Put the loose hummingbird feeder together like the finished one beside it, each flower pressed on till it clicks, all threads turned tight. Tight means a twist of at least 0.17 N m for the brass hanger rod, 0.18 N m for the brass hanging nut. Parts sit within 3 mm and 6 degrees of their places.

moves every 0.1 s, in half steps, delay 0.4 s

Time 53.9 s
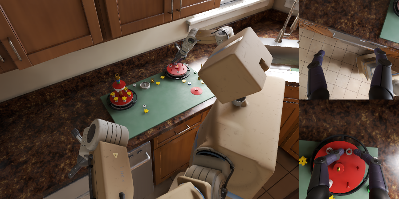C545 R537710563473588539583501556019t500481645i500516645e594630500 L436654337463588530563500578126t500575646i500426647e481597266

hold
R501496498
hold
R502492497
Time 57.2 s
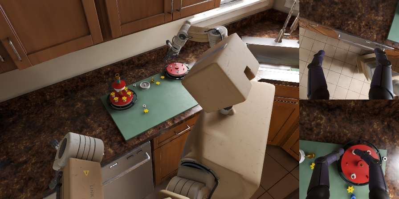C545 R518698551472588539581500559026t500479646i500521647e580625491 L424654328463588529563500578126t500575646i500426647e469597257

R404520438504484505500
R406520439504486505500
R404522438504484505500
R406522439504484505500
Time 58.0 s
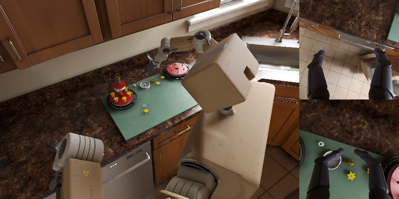C545 R481707528460584537568500574026t500479646i500521647e561628488 L423654328463588530563500578126t500575646i500426647e469597257

R467530476501494503500
R491522492
hold
R504498500
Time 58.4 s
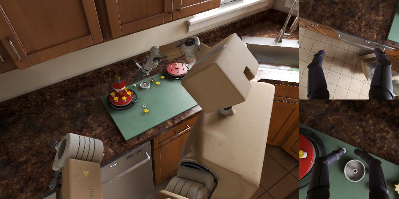C545 R463712516454582535560500580026t500479646i500521647e547633482 L423654328463588530563500578126t500575646i500426647e469597257

hold
R503498499
R504508500
R504520500
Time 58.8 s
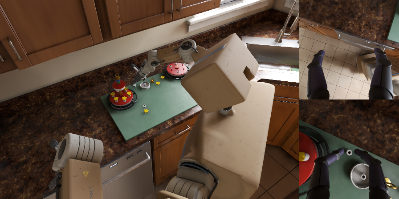C545 R460716515453581535559500581026t500479646i500521647e543636479 L423654328463588530563500578126t500575646i500426647e469597257

R504524500502500501500
R504520500
R504512498
hold
hold
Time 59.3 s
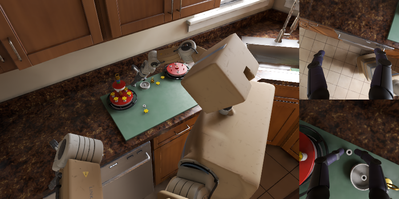C545 R460719515453581535559500581026t500479646i500521647e542638479 L423654328463588530563500578126t500575646i500426647e469597257

Rt500499500
Rt500505500i500495500
hold
hold
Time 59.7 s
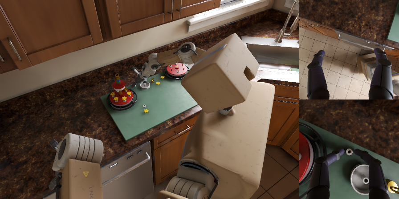C545 R460721515452581535559500581025t500479646i500521647e542639479 L423654328463588530563500578126t500575646i500426647e469597257

R506500501500500500500t500506500i500494500
Rt500506500i500495500
Rt500506500i500495500
Rt500503499i500498499
Rt500506497i500493497
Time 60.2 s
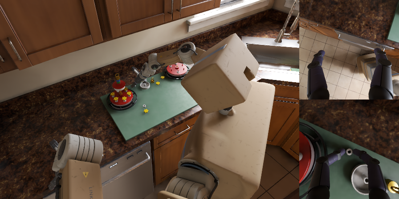C545 R460721514452581535559500581018t500482646i500516647e542639479 L423654328463588530563500578126t500575646i500426647e469597257

Rt500509496i500489495
Rt500512495i500487494
Rt500511496
Ri500488495
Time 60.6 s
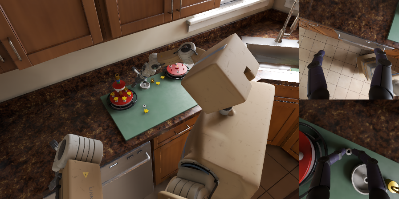C545 R460721514452580535559500581014t500483647i500513647e543639479 L423654327463588530563500578126t500575646i500426647e469597257

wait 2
R511474504
R524450510500504500500
R551438520500512500500
R581446528500520500500t500507497i500492497
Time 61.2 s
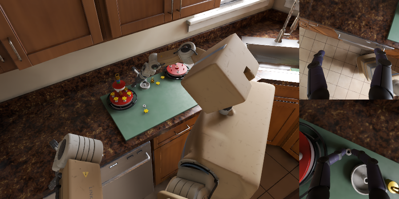C545 R460721515452581535559500581012t500484646i500512646e543639479 L423654328463588530563500578126t500575646i500426647e469597257

R599456537500522500500t500508497i500490497
R604466540500522500500t500509497i500489496e572472528
R605472542498524499500i500487495
R605474542498524499500i500486494
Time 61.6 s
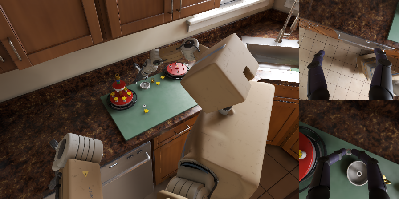C545 R467712518454581537563500578012t500485646i500513646e552632484 L423654328463588530563500578126t500575646i500426647e469597257

R604476540499524497500
R606474541501524498500t500509496
R604472540500522500500
R604474540500522500500
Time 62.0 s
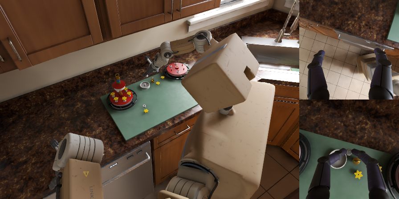C545 R485706525459580543573500568012t500485646i500514647e564628489 L423654328463588530563500578126t500575646i500426647e469597257

R604484540500524500500
R596496537501522498500t500508497i500488496
R570510527501516498500t500509497i500487495
R544518516501510498500t500506498i500490497
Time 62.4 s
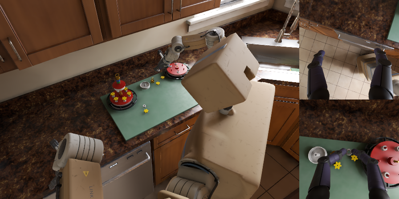C545 R509701535468581549584501554011t500485646i500513646e585627491 L423654328463588530563500578126t500575646i500426647e469597257

R520514505t500504499i500493498
R509504501500502500500
hold
hold
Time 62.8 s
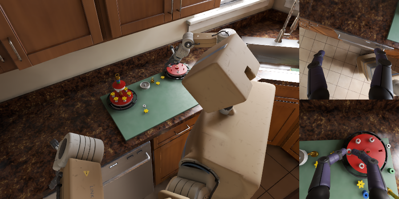C545 R526701542475581554591500542012t500485646i500514647e594630491 L424654328463588530563500578126t500575646i500426647e468597257

R499506495
R497516494
R497524494502500501500
R500524496
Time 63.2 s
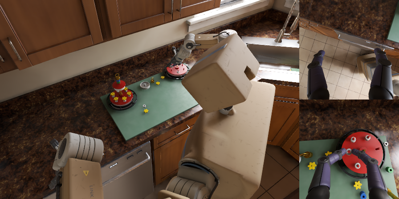C545 R527703543476581554591500541013t500485647i500514647e595630491 L423654328463588530563500578126t500575646i500426647e468597257

R502522497
R502520497
R501512498
hold
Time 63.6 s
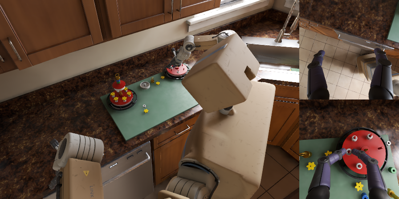C545 R527707542476580554591500541013t500485647i500514647e594632491 L423654328463588530563500578126t500575646i500426647e469597257

hold
hold
Rt500502499i500496499
Rt500501500i500499500
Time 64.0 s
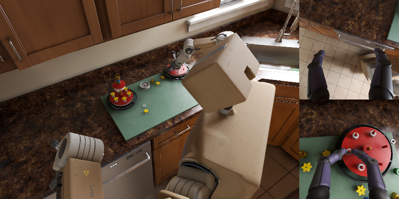C545 R527711542476580554591500541013t500485647i500514647e593633491 L424654328463588530563500578126t500575646i500426647e469597257

Rt500498500i500502500
Rt500496500i500504500
Rt500493499i500507499
hold
Rt500497500i500504500
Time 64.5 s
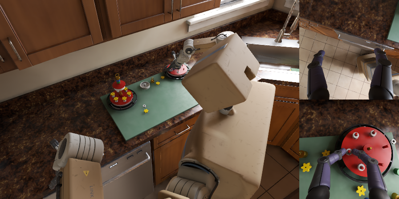C545 R527711542475580554591500541013t500484647i500514647e593633491 L423654328463588530563500578126t500575646i500426647e469597257

hold
Rt500501500
hold
hold
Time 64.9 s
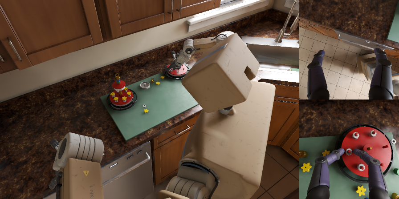C545 R527711542475580554591500541026t500478646i500521647e593633491 L423654328463588530563500578126t500575646i500426647e469597257

R495476485
R485460470498496499500
R465466440497492498500e474476501
R448490414495490497500
R438502399496488495500
R437506397496488495500
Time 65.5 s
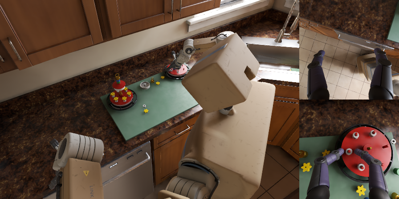C545 R526708541475580554591501541027t500478646i500522647e593631491 L424654328463588529563500578126t500575646i500426647e469597257

R436506396495486497500
R439506398495486497500
R437506397495486497500e410484485
R439504398495488497500
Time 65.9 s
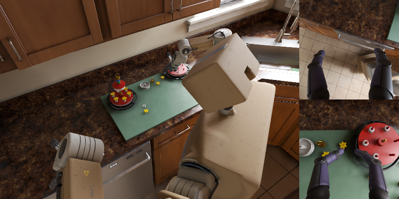C545 R517707527473582551588500547027t500478646i500522647e586628492 L423654328463588529563500578126t500575646i500426647e469597257

R439504398495488497500
R437506394495486497500
R436506396495486497500
R438506399495486497500
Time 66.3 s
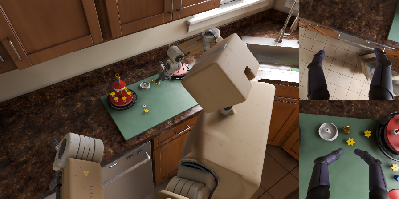C545 R502709503470584545583499556027t500478646i500522647e565625489 L423654328463588529563500578126t500575646i500426647e469597257

R440506400495486497500
R444506405495488497500e426502448
R460516430497492498500e444504456
R477524459498494499500e467516474
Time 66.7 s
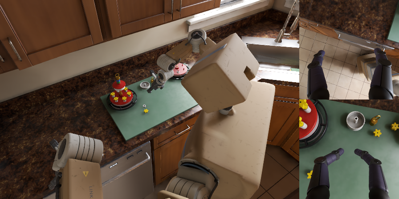C545 R491710484469586540578499562027t500478646i500522647e551625483 L423654328463588529563500578126t500575646i500426647e469597257

R493518484e487514490
R500506496
R503500502499500502500
R503498502
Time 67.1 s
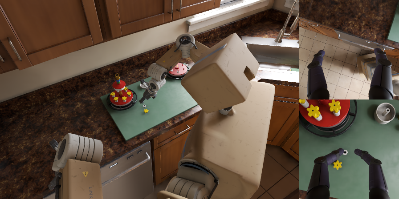C545 R479713465468588535573499569027t500478646i500522647e534626472 L423654327463588530563500578126t500575646i500426647e469597257

hold
hold
hold
hold
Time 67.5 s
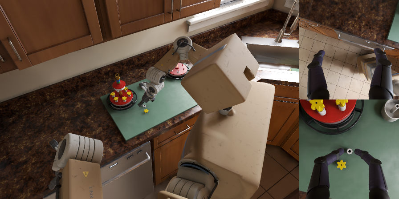C545 R478715463467588534572500569027t500478646i500522647e534627471 L423654328463588530563500578126t500575646i500426647e469597257

R505498503
hold
R505498503
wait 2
R503510499
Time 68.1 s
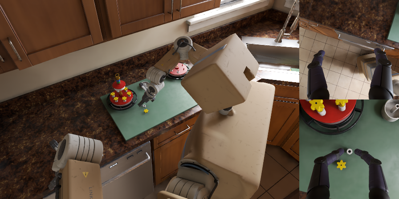C545 R478715464467588534572500569027t500478646i500522647e534627472 L423654328463588530563500578126t500575646i500426647e469597257

R503522499
R503526499
R503522499
R504512500
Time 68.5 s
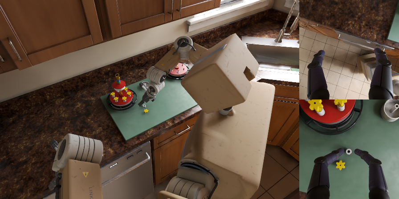C545 R478715464467588534572500569027t500478646i500522647e535627472 L423654328463588530563500578126t500575646i500426647e469597257

hold
R504500500498500499500
hold
hold
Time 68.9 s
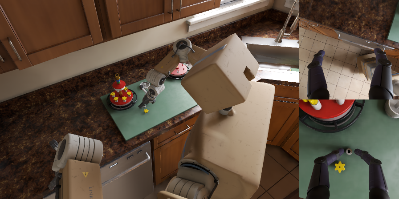C545 R478721464467588534572500569027t500478646i500522647e534631472 L423654328463588530563500578126t500575646i500426647e469597257

Rt500505500i500494500
hold
R503498499
Rt500505500i500493499
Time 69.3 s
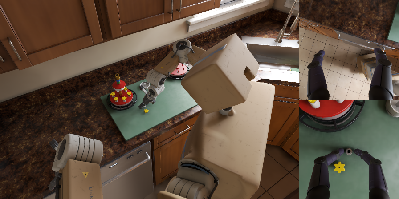C545 R478721464468588534572500569026t500478646i500521647e534631472 L423654328463588530563500578126t500575646i500426647e469597257

R501500498t500505500i500493499
Rt500505500i500494499
Rt500501500i500497499
Rt500504498i500493497
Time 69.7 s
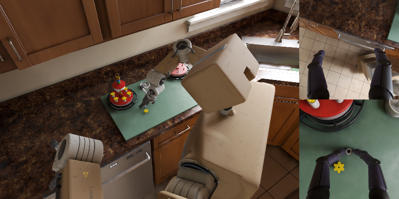C545 R479721464468588534572500569019t500483646i500518647e534631472 L423654328463588530563500578126t500575646i500426647e469597257

Rt500507497i500488495
Rt500509496i500486494
Ri500487495
hold
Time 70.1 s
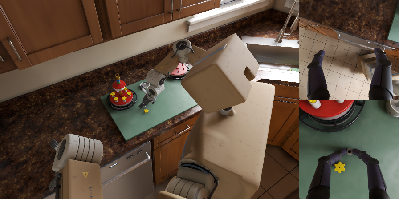C545 R478721464468588534572500569014t500486646i500516647e534631472 L423654327463588530563500578126t500575646i500426647e469597257

hold
R512476511
R523456525500502500500
R542456552500506500500t500507497i500490496
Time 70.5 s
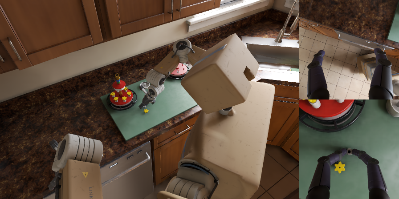C545 R478721464468588534572500569012t500486646i500515646e534631472 L423654327463588530563500578126t500575646i500426647e469597257

R562472577500510500500t500504498i500494498
R573482593500510500500t500503499i500495499
R577482598500510500500
R575482594500510500500t500504499
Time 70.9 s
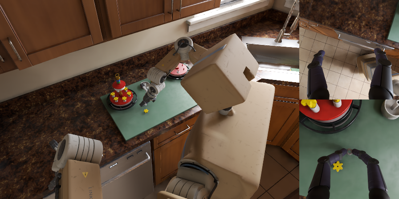C545 R481716467468588534573500569012t500486646i500515646e539627476 L423654328463588530563500578126t500575646i500426647e469597257

R573482593500512500500i500494498e595494532
R573484593502512501500
R573482593503510499500
R574482592501510498500
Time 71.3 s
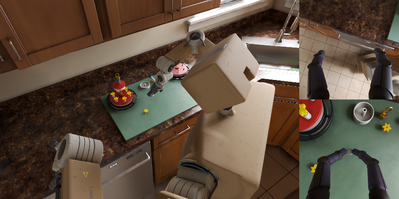C545 R493712484470589535577500564013t500486646i500515647e554626485 L423654328463588530563500578126t500575646i500426647e469597257

R573482593500510500500
R573482593500512500500
R575482594500512500500
R575482594501510498500
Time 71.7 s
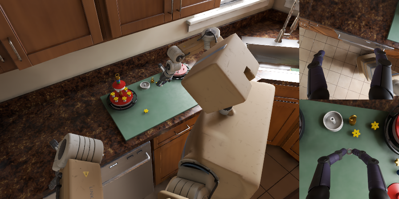C545 R508709503472588538581500558013t500486646i500515647e574626491 L423654328463588530563500578126t500575646i500426647e469597257

R573482593503510499500
R572482591503510499500
R572480591502512501500t500505498i500492497
R572480591502512501500i500493497e514496496
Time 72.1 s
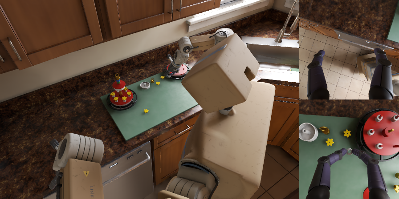C545 R525706525476589539586501551013t500486646i500515647e594629491 L423654328463588530563500578126t500575646i500426647e469597257

R566484585503510499500i500493498
R551494567503508499500i500492497
R532508540t500506498i500491497
R516508516t500507497i500489496
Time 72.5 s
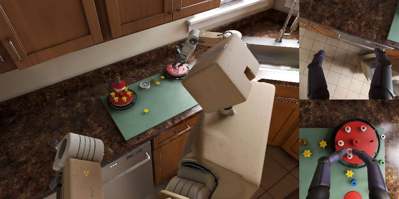C545 R538703542478589541589500546013t500486646i500515647e600631490 L424654328463588530563500578126t500575646i500426647e469597257

R505500503t500504499i500494498
hold
hold
hold
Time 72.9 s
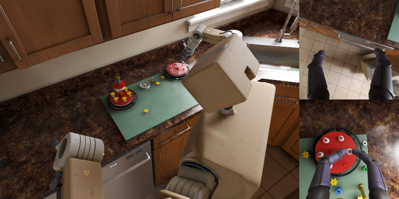C545 R548703557481588542591500541012t500486646i500515647e600631490 L424654328463588530563500578126t500575646i500426647e469597257

Rt500504498
R499496495
R498496492
hold
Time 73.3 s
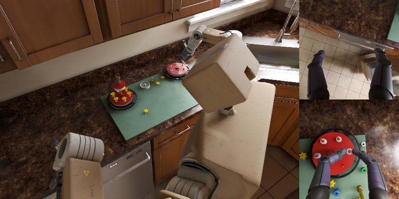C545 R549703557481588543591500541013t500486646i500515647e600631490 L424654328463588530563500578126t500575646i500426647e469597257

hold
hold
R501506498
R500516500498500499500
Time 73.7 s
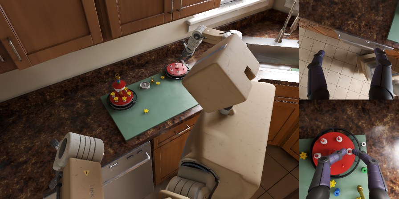C545 R548703557481588543591500541013t500486646i500515647e600631490 L424654328463588530563500578126t500575646i500426647e469597257

R500522500
R501522498
R502522497
R502520497
R499510497
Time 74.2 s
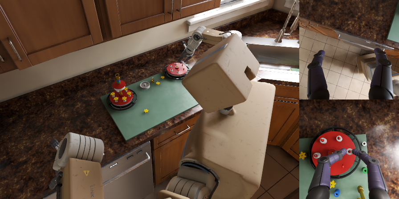C545 R548706557481589542591500541013t500486646i500515647e599631490 L424654328463588530563500578126t500575646i500426647e469597257

hold
hold
hold
Rt500503499i500496499
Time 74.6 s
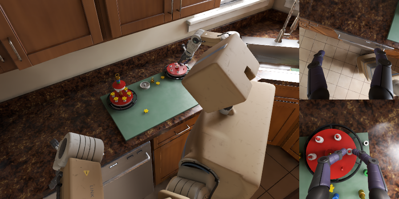C545 R548710557481589542591500541013t500486646i500515647e598632491 L424654328463588530563500578126t500575646i500426647e469597257

Rt500501500i500499500
Rt500499500i500501500
Rt500497500i500503500
Rt500495500i500505500
Rt500494500i500506500
Rt500494500i500506500
Rt500495500
Ri500501500
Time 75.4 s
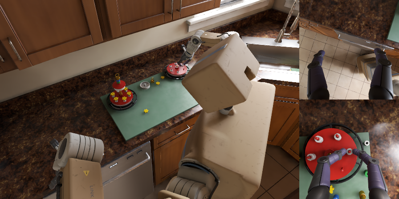C545 R548711557481589542591500541016t500484646i500517647e598633491 L424654328463588530563500578126t500575646i500426647e469597257

Ri500499500
hold
hold
R501470487500504500500t500495501i500504500
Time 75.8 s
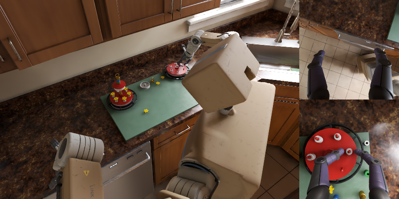C545 R548711557481589542591500541028t500478646i500522647e598633491 L424654328463588530563500578126t500575646i500426647e469597257

R500446472500506500500t500494501i500504500
R498442439500514500500t500497500
R499458407500522500500t500501500
R498482388502528501500
R497510385502528501500
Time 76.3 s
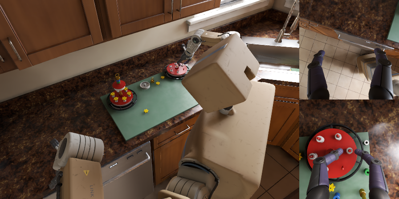C545 R548706555482589543592500539034t500473646i500524647e600632490 L423654328463588529563500578126t500575646i500426647e469597257

R496538391500528500500
R496556403498524499500
R500560433498518499500e463496508
R500550463498510499500
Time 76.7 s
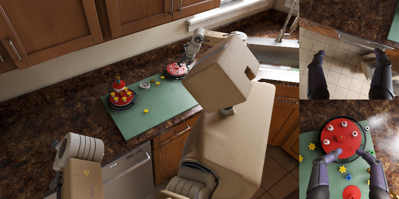C545 R548702535488588546597501523035t500474646i500526647e606632489 L424654328463588530563500578126t500575646i500426647e469597257

R502528485
R502508492
R502498497
hold
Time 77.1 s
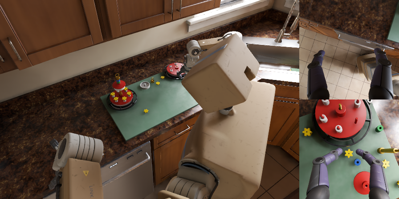C545 R547713522495588547599500510035t500474646i500526647e601632490 L423654328463588530563500578126t500575646i500426647e468597257

hold
hold
hold
R502496501
hold
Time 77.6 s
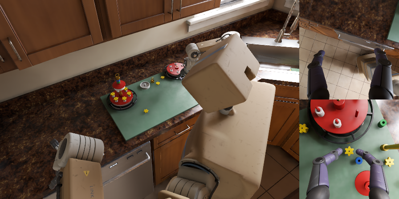C545 R547715520495588547600500510035t500474646i500526647e599632490 L423654328463588530563500578126t500575646i500426647e469597257

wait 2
R502510497
R502520497
R502524497
R502520497
